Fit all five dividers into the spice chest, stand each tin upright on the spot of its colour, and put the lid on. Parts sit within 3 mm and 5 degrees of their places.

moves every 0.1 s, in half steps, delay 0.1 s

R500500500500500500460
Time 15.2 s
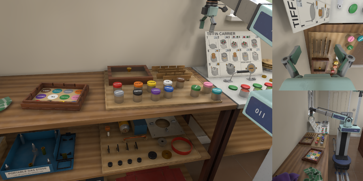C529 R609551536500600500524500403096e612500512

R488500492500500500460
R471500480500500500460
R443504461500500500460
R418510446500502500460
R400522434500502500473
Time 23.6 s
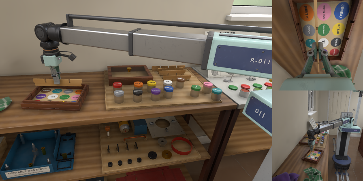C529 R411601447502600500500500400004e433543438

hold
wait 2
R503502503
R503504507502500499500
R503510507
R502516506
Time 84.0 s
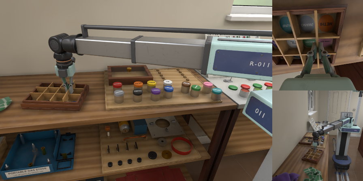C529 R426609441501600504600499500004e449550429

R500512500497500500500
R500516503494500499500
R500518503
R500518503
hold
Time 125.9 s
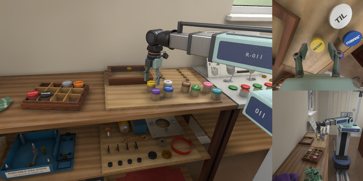C529 R526606466500600500571500430062e543547448

hold
hold
hold
R500500500500500500460
R500500500500500500460
R500500500500500500460
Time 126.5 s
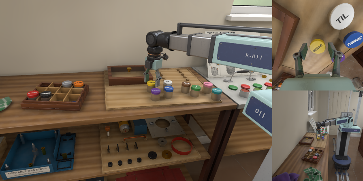C529 R526607466500600500571500430059e543548448

R500500500500500500460
R500500500500500500490
R500500500500500500490
R500500500500500500490
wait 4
R500478500
R500452500
R497424500
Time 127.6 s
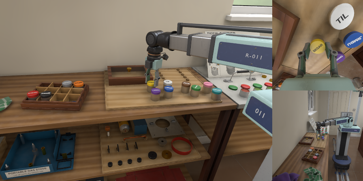C529 R526606466500600500571500430045e543546448

R492408496
R471408490
R444416478
R412438468
R386460458
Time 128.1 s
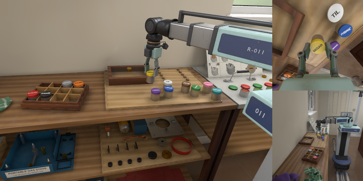C529 R521589464500600500571500430045e537532446

R370480453
R362492450
R359498449
R358500448
R358500448
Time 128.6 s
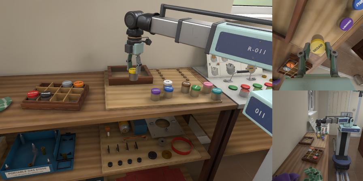C529 R496586455501600500571500430045e513530439

R358500448
R358500448
R358500448
R358500448
R358500448
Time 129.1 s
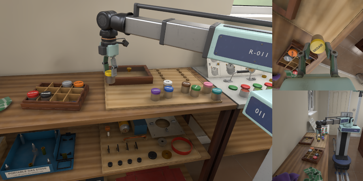C529 R469586445500600500571500430045e488530432

R358500448
R359502449
R362504450
R364508450
R371516452
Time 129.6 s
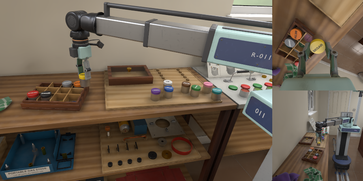C529 R444586436500600500571500430045e467530426

R380522456
R399524464
R421522472
R451514481
hold
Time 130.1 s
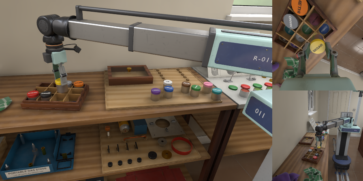C529 R421590428500600500571500430045e443534419

hold
R497500500
hold
hold
R500522503
R500544503
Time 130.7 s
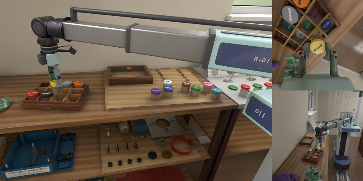C529 R419591427500600500571500430045e442535419

R500566503
R501576502
R500566500
R500552500
R500532500
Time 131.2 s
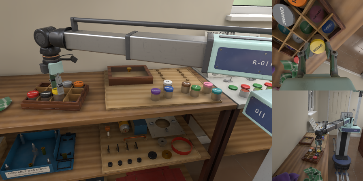C529 R419603427500600500571500430045e442546419

hold
hold
hold
hold
R500500500500500500517
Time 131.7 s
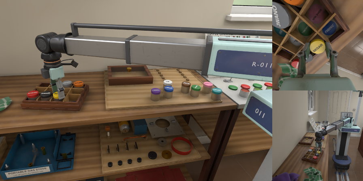C529 R419606427500600500571500430045e442547419

hold
hold
hold
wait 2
R500478500
R506456501
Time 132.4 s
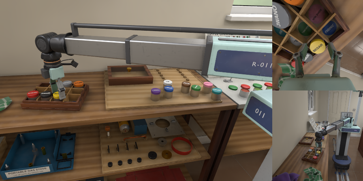C529 R419606427500600500571500430062e442547419

R524434504
R549428507
R584442512
R612464518
R632484520
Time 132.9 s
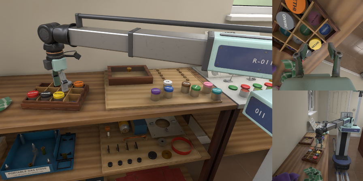C529 R424596428500600500571500430062e448538420

R642496519
R646502521
R646504521
R647504523
R647506523
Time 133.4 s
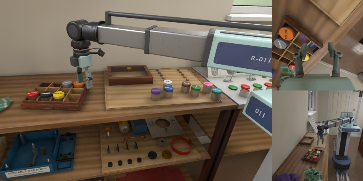C529 R454594433500600500571500430062e479537423

R647504523
R646504521
R646504521
R646504521
R647504523
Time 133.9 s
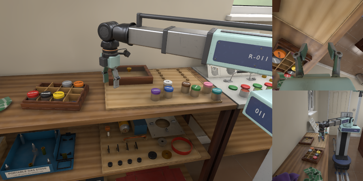C529 R479595436500600500571500430062e501537424

R647504523
R646504521502500499500
R643506521
R639510519
R629514519
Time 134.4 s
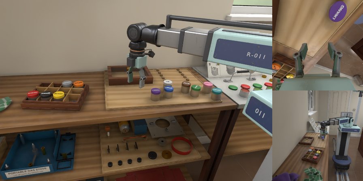C529 R510596441500600500571500430062e533538426

R611514516
R585514513
R555510507
hold
hold
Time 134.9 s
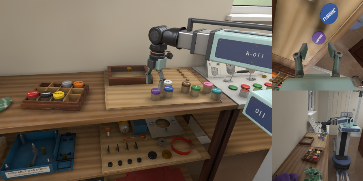C529 R528598444500600500571500430062e547540427

hold
hold
R503518503
R503536507
R503550507
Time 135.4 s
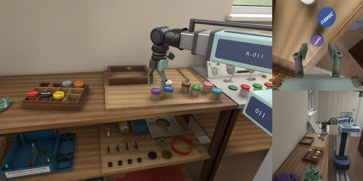C529 R529600444500600500571500430062e548542427

R502550506
R501536502
hold
hold
hold
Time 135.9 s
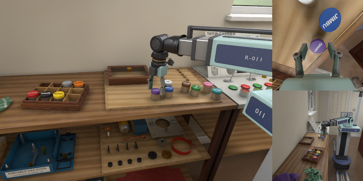C529 R530607445500600500571500430062e548547428

hold
R500500500500502500460
R500500500500502500460
R500500500500500500460
R500500500500500500460
R500500500500500500460
R500500500500500500490
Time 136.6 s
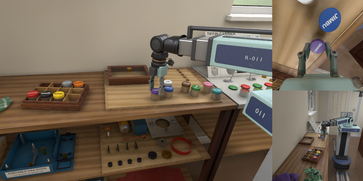C529 R530607445500600500571500429045e548547428

R500500500500500500490
R500500500500500500490
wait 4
R500478500
R500452500
R498424501
R492408499
R469406500
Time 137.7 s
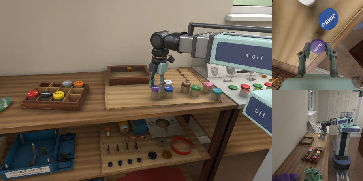C529 R530601445500600500571500429045e548543428

R438416499
R403438498
R375462498
R358482496
R350494495
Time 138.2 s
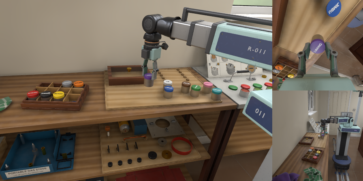C529 R515586445500600500571500429045e531530429

R347498495
R347500495
R347500495
R347500495
R347500495
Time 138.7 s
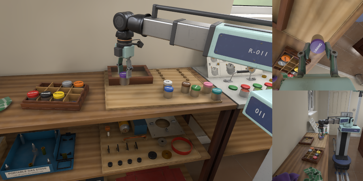C529 R488586444501600500571500429045e509530430

R348500497
R347500495
R347500495
R347500495
R348500497
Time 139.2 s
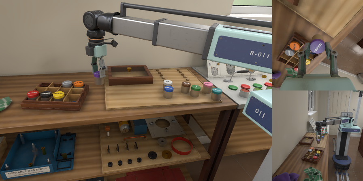C529 R459586443501600500571500429045e481530431

R348500497
R348500497
R347502495
R348502497
R351504494
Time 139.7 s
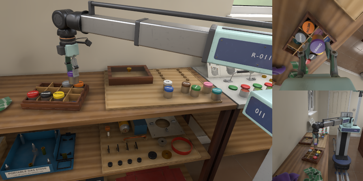C529 R429586442501600500571500429045e452530432

R355508496
R363514495
R371520496
R389524497
R413522498
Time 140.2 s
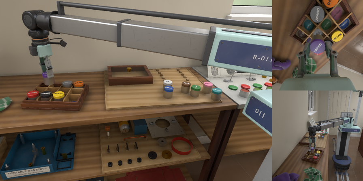C529 R399588441501600500571500429045e420532432

R445514498
hold
hold
hold
hold
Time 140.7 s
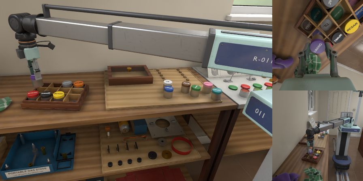C529 R390591441500600500571500429045e414534432

R500522500
R500544500
R500568500
R500576500
R500568500
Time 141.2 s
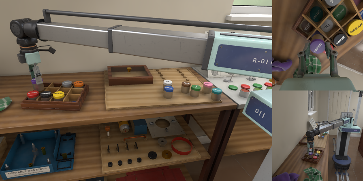C529 R390599441500600500571500429045e414541432

R500552500
R500532500
hold
hold
hold
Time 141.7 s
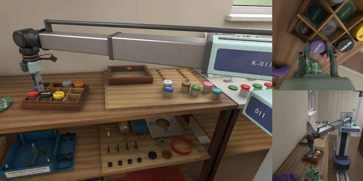C529 R390606441500600500571500429045e414548432

R500500500500500500517
hold
hold
hold
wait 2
R501476502
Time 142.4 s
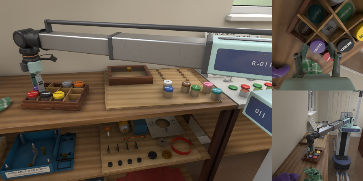C529 R390606441500600500571500429062e414548432

R506452501
R530432502
R559428503
R597446506
R624466508
